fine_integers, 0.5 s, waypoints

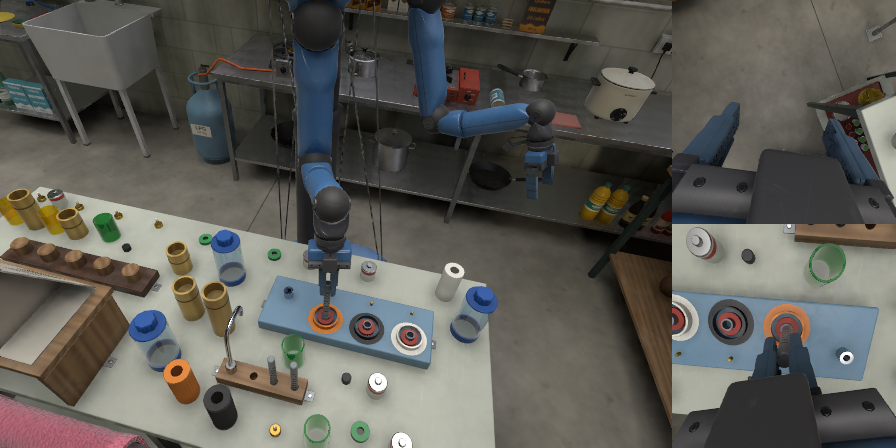R 367 -449 178, 18 -19 -96, -71 -70 0, 15. L 584 235 234, 42 -2 -91, -4 -100 0, 94. Base. Camera 716 -855 925, -46 54 -70, 73 68 6
36683,-44898,17755,27810,-11575,3742,1472,58384,23523,23362,30597,-641,6673,9400,0,0,0

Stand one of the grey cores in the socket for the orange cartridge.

36708,-44875,16277,27803,-11577,3742,2971,58390,23527,23358,30595,-640,6672,9400,7,-2,-1
